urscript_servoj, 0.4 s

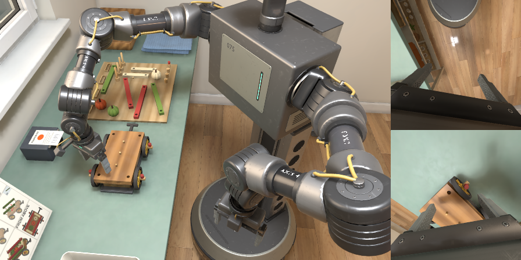R joints 100 16 -125 77 -59 21 -48, 591 -184 885, -7 6 -100, 36 -93 -8, 100. L joints 114 45 -126 140 -65 -3 -157, 364 298 940, 0 0 -100, -41 91 0, 110. Torso joints 740. Base. Camera 684 581 1761, -38 -58 -72, -83 55 0
servoj([1.7387, 0.2740, -2.1812, 1.3443, -1.0317, 0.3684, -0.8440]) # right
rq_move(23) # right
servoj([1.9892, 0.7840, -2.2015, 2.4444, -1.1357, -0.0527, -2.7389]) # left
rq_move(0) # left
set_torso([0.740])
set_base([0.000, 0.000, 0.0000])

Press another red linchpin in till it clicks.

servoj([1.7324, 0.2713, -2.2054, 1.3713, -0.9797, 0.4032, -1.3066]) # right
servoj([1.9857, 0.7825, -2.2022, 2.4425, -1.1348, -0.0560, -2.7393]) # left
set_torso([0.741])
set_base([0.000, 0.000, 0.0001])
